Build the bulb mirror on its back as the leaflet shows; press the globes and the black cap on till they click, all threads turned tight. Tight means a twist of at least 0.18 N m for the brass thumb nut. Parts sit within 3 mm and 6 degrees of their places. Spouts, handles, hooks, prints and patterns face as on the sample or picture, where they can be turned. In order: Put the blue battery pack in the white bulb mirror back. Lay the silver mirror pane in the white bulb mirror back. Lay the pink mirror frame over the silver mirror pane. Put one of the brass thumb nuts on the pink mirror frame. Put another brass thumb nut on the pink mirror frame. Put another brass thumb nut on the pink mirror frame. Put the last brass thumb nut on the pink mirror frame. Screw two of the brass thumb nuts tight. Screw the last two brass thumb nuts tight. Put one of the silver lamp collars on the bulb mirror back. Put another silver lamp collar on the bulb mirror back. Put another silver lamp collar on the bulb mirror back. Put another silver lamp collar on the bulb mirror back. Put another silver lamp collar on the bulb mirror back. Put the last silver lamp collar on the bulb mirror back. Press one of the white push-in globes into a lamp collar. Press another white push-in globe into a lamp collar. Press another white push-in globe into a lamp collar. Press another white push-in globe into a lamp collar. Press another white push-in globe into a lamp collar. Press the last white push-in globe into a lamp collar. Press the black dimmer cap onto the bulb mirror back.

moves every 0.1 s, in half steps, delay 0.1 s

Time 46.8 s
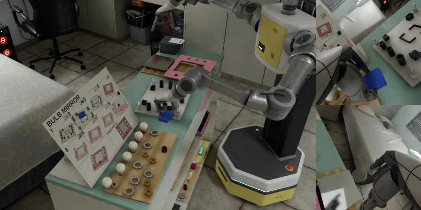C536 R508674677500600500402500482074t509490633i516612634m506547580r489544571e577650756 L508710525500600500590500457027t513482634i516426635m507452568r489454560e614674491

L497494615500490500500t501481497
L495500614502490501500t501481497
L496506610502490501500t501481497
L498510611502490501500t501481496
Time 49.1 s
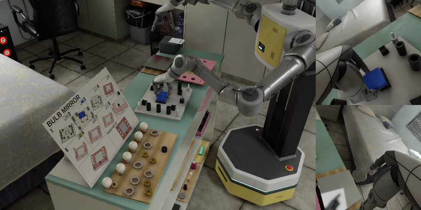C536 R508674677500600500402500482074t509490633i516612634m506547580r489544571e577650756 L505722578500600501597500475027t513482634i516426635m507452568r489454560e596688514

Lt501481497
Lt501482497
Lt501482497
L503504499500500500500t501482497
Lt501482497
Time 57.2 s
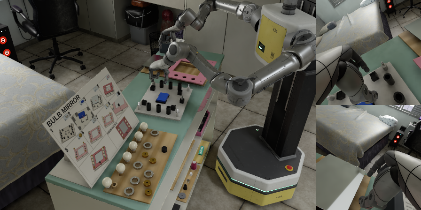C536 R514712690487596473409500542037t513514634i517587636m507547580r489543571e595664767 L500711599503599510595500470034t513484634i516416636m507453580r489457570e587683525

R505520498 L477490608514508498500t500498500
R503504499500502500500 L477494608514508498500e468488585
R503498499 L477498608514506498500e471486588
L478504606512506497500
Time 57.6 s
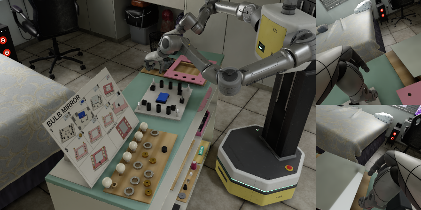C536 R514716690485595473412500547039t512513634i516589635m507547580r489543571e595669766 L495710623507598519593500464032t513482634i516416636m507453580r489457571e580681542

L478510602512508497500
L480514592512506497500
L486522564509504500500
L495528535506502501500
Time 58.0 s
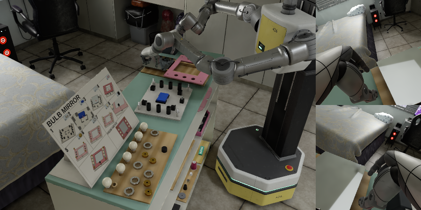C536 R514716690485595473412500547039t512513634i516589635m507547580r489543571e595669766 L491712644512596527591500460031t513482634i516416636m507453580r489457571e576679561

L500520511
hold
L501498498
L503498499
R502500501 L503500499
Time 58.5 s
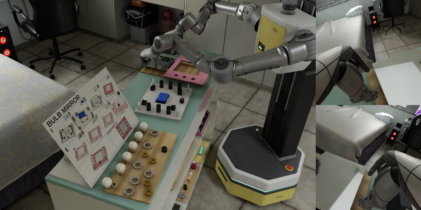C536 R514716690486595473412500547039t512513634i516589635m507547580r489543571e595669766 L490716647512595529591501459031t513482634i516416636m507453580r489457571e576680566

R500514500 L504512502
R499528497 L504528506
R498534495 L506534507
R498530495499500502500 L506530507
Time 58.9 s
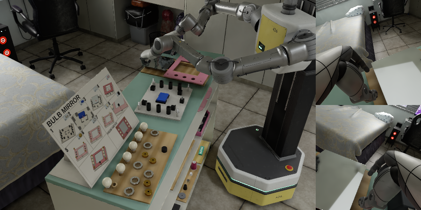C536 R514719690486595473412500547039t512513634i516589635m507547580r489543571e595671766 L490719647512595529591501459031t513482634i516416636m507453580r489457571e577682567

R499518493 L506518505
R500506491 L508506506
R498498490 L507498508
R496498489 L507498508
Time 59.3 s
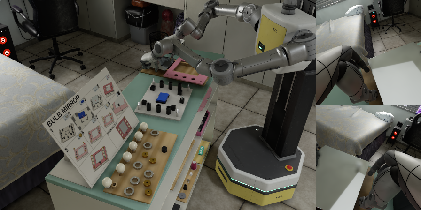C536 R513724689485595472412500547039t512513634i516589635m507547580r489543571e594676765 L491724649512595529591501459031t513482634i516416636m507453580r489457571e577684569

R496498489 L507498508
R499498488 L507498508
hold
hold
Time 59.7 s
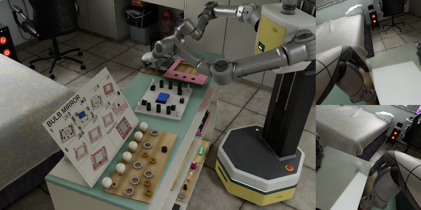C536 R512724688485595473412500547039t512513634i515589635m507547580r489543571e593677763 L491724650512595528591501459032t513482634i515416635m507453580r489457571e577684569

R501496494 L507496508i501500500
Ri502500501
R501494494
R501486494 L507488508i502501500
R501478494i502499500 L508478506
R501472494t500502500i501497500m500500498r500500498 L508472506
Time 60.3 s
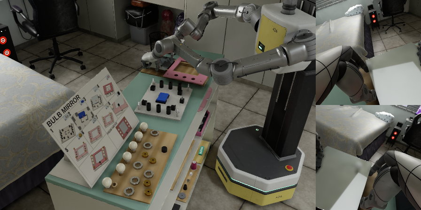C536 R512724688485595473412500547039t512513634i515589636m507547580r489543571e592677763 L491723650512595528591501459032t513482634i516416635m507453580r489457571e577684569

R501472492m500500497 L506472507
Ri501498500r500500497 L506480507
R501490494m500500498
hold
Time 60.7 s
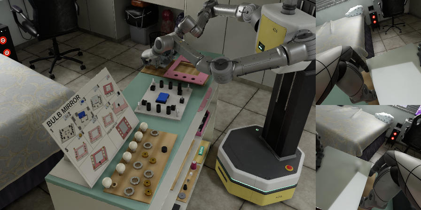C536 R512719687485595473412499547039t512512634i515588636m507547577r489544569e592675764 L491719650512595528591501459032t513482634i516416635m507453580r489457571e577682569

Lt500499500
R501494494 L508494506
R500480491500498500500 L509482504502500501500
R499464488502496501500 L509468500502498501500
R496456480502490501500 L515460487503492499500
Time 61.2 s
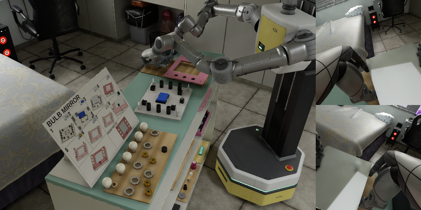C536 R512718687485595473411500546039t512512634i515587635m507547577r489543568e592674764 L491718650512595528591501459032t513482634i516416635m507453580r489457571e577682568

R492458470500486500500 L519462473503486499500e500498465
R488470459500478500500 L523474458503478499500e504510451
R484482449500472500500e470500480 L527486449502474501500
R482492442500468500500 L531494441502470501500
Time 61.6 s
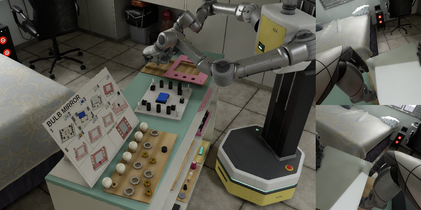C536 R510711683488595473407499538039t512512634i515587635m507547577r489543568e588671762 L493711644509595530595501469032t513482634i516416635m507453580r489457571e577682560

R480494438499468502500 L532496440501468498500
R480496436497466501500 L533498440501468498500
R480496436497466501500 L533496442500468500500
R480496432498466499500 L533498442500468500500
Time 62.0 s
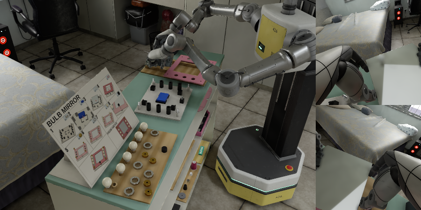C536 R506711672495596471401499516039t512512634i515587635m507547577r489543568e582673758 L498710630502595532600501491032t513482634i516416635m507453580r489457571e581689548

R481496430500466500500 L532498444501468498500
R481494430499466502500 L531498446501468498500
R482496428497466501500 L531498446500468500500e517516472
R483496426497466501500 L530498448500468500500
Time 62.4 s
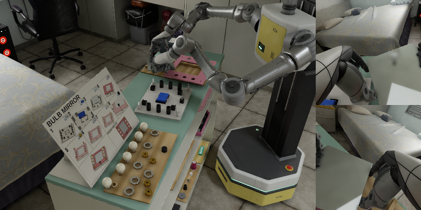C536 R501711660502596471400500492039t512512634i515587635m507547577r489543568e575675751 L504710617494595532599501514032t513482634i516416635m507453580r489457571e586694540

R484496425499466502500 L530498448500468500500
R484496423499466502500 L531498450500466500500
R485496421498466499500 L528498451500466500500
R485496421498468499500 L528498453500468500500t500499500
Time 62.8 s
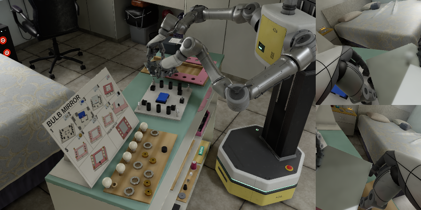C536 R497710646509596472405499469039t512512634i515588635m507547577r489543568e566676742 L509710605487595530593501537032t513482634i516416635m507453580r489457571e590699534

R486496419497468501500 L527498455500468500500e509508491
R489496418499466502500 L526498457500466500500
R489496418499466502500 L526496457500466500500
R489496416500466500500 L523498458501468498500
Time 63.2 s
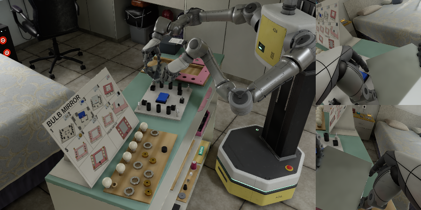C536 R493710631515596475415500448039t512513634i515588635m507547577r489543568e558677730 L514710595480595526581502558032t513482634i516416635m507453580r489457571e593702531

R490496414498466499500 L523498458499468497500
R493496413497466501500 L521498459498466499500
R495498414499466502500 L520498461500466500500e500496496
R496496412500466500500 L519498463500468500500e489446456
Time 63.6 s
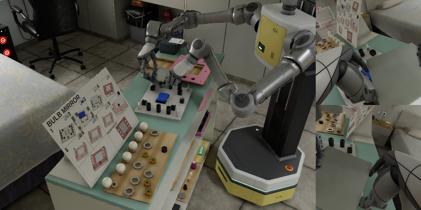C536 R490710615521595479430500429039t512513634i515588635m507547577r489543568e550676714 L519710585475595520566501575032t513482634i516416635m507453580r489457571e595705531

R496496411500468500500 L517496462500468500500i501501501e478398431
R500496408499468502500 L516496459500466500500e477382435
R501500410499468502500 L515496461500466500500e482392452
R502504422500470500500 L512502468500470500500i501502500e490422469
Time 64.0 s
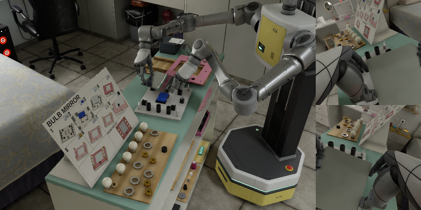C536 R487710601525595484446500416039t512513634i515588635m507547577r489543568e544673695 L522711577471595515549501587032t513482634i516416636m507453580r489457571e593689520

R505512434500474500500 L510510474501476498500e492446483
R507520450497482501500 L506518483501482498500t500498500e493460490
R509526467497488501500 L502522490500488500500i501501499e496474494
R509528480 L500528496500492500500e497492501
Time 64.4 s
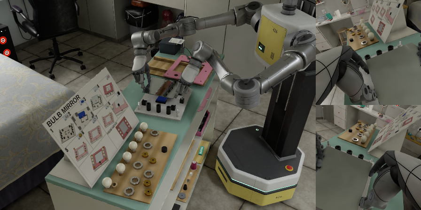C536 R486713586528595489464500407039t512513634i515588635m507547577r489543568e543671676 L525713570469595509530501595032t513482634i516417636m507453580r489457571e592677514

R510530487500496500500 L498528499
R510520493 L497518501
hold
hold
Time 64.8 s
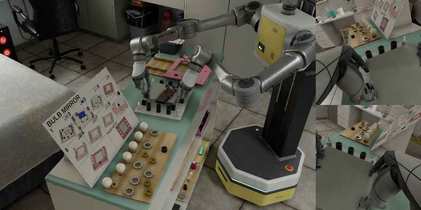C536 R486719584528595490467499406039t512513634i515588635m507547577r489543568e544673672 L525719569469595508527501596031t513482634i516417635m507453580r489457571e592677514

Li502501500
hold
R509506495 L497502501
R510512493 L496508498500500500500i501501501
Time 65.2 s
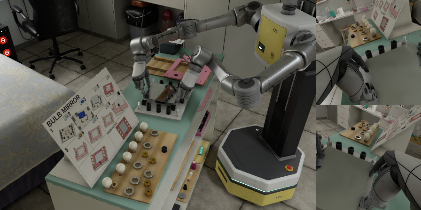C536 R486719584528595490467499406039t512513634i515588635m507547577r489543568e544673672 L525719569469595508527501596031t513482634i516416635m507453580r489457571e592677514

R510514493499500497500 L498512499
R511514496 L497510501
L498506504
L498500504500500500500
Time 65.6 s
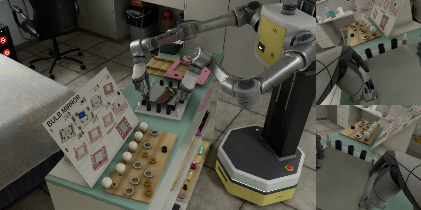C536 R486722583529595489467499406039t512513634i515587635m507547577r489543568e544675671 L525722568469595508527501596031t513482634i516416636m507453580r489457571e593678514

Lt500499500
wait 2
R508500497 L497498503
R508504497 L497500503i501502499
R510506498 L497504503
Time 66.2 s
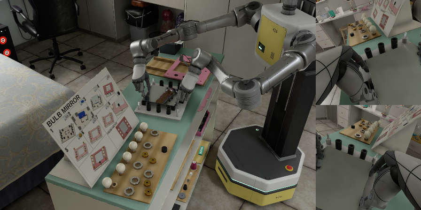C536 R486722583529595489467499406039t512513634i515587635m507547577r489543568e544675671 L526722568470595508527501596031t513482634i516416636m507453580r489457571e593678514

R511508496 L497506503
Lt500499500
hold
Li502501500
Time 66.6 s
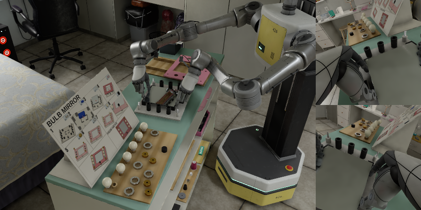C536 R486724583529595489467499406039t512513634i515587635m507547577r489543568e544676670 L525724568470595508528501596031t513482634i516417635m507453580r489457571e593679514

L497498503500498500500
Li502501501
hold
R508498497i502498500m500500499r500501499 L499498502t500501500i501499501
R503498499i502499500m500500501r500501500 L504498500t500502500
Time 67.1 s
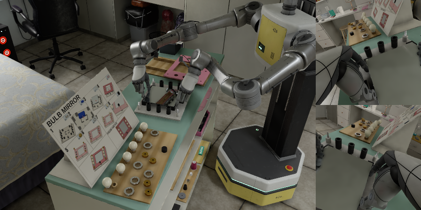C536 R486724583529595489467499406039t512513634i515587635m507547577r489543568e544676670 L525724568470595507527501596031t513482634i517416636m507453580r489457571e593679514

R497498501t500499500i502502500m500500502r500500502 L510498498i501499500
R494494504i501504500m500500504r500499504 L513494495t500502500
R491486505t500498500 L515486496
R496468505 L510470498i499499500e500480491
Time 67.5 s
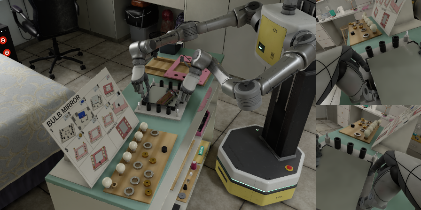C536 R485724583529595489467499406038t512513634i516588635m507547578r489544569e544675669 L527724568470595507527501596033t513483634i517415636m507453580r489457571e593679513

R501452503 L504454500e493458492
R503442503 L502442501e487436494
R504442502 L502442501e486426496
R504446502 L504446502e492430494
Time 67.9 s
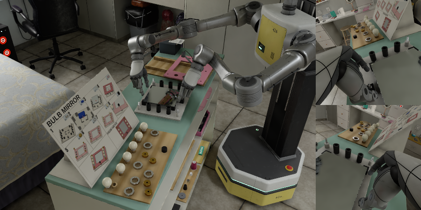C536 R484715584529595489467499406041t512512634i516591635m507547580r489543571e544671669 L528715567470595507527501596034t513484634i517414636m507453580r489457571e592671512

R504452502 L502452501e492434499
R504470502 L502470501e496458498
L502488501
hold
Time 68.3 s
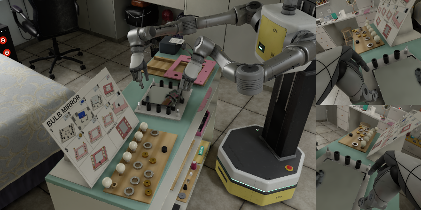C536 R484707584529595489467499406041t512512634i516591635m507547580r489543571e543666670 L528706567469595507527501596034t513484634i517414636m507453580r489457571e591659511

hold
hold
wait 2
R505496502 L501498503
hold
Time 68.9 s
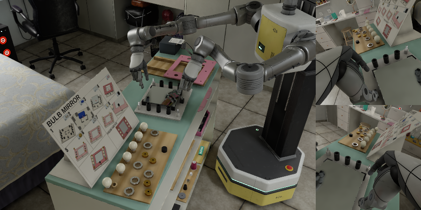C536 R484706584529595489467499406041t512512634i516591635m507547580r489543571e543666670 L528706567470595507527501596034t513484634i517414636m507453580r489457571e591658511

hold
hold
B500502498
B500508493
B500518486
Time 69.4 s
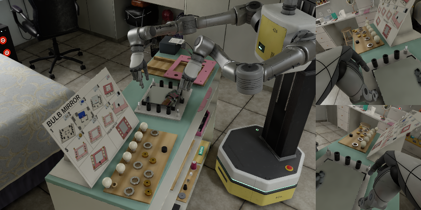C536 R484706584529595489467499406041t512512634i516591635m507547580r489543571e543666670 L528706568470595507527501596034t513484634i517414636m507453580r489457571e591658511

B501527478
R504498495 B501536471
B501545464
B502552458
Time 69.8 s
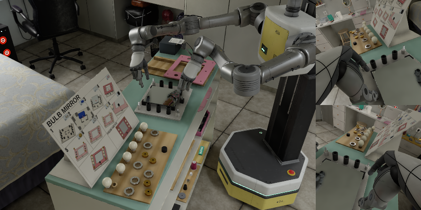C536 R484706586528595487461499408041t512512634i516591635m507547580r489543571e548666668 L527706567470595509532501595034t513484634i517414636m507453580r489457571e586658506

B503558452
B503563448
B503567445
B504570442
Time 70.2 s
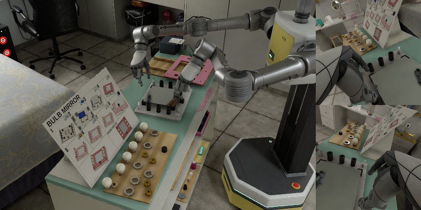C536 R484706588526595484449499414041t512512634i516591635m507547580r489543571e559666661 L524706564472595513545501589034t513484634i517414636m507453580r489457571e575658496

B504572441
B504573441
B503571442
L503498499 B503568444
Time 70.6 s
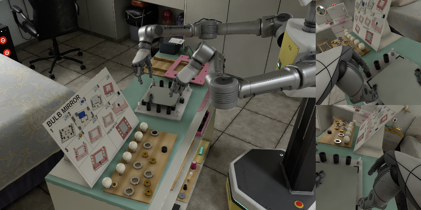C536 R485706592523595479435499424041t512512634i516591635m507547580r489543571e571666651 L521706561475595518559501580034t513484634i517414636m507453580r489457571e559658486

B503565447
B503560451
B503555455
B502547461
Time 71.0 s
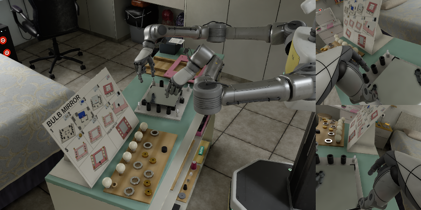C536 R487706595520595476424499435041t512512634i516591635m507547580r489543571e581666640 L517706559478595521571501570034t513484634i517414636m507453580r489457571e543658478

B501539467
B501531475
B500522482
B500512490
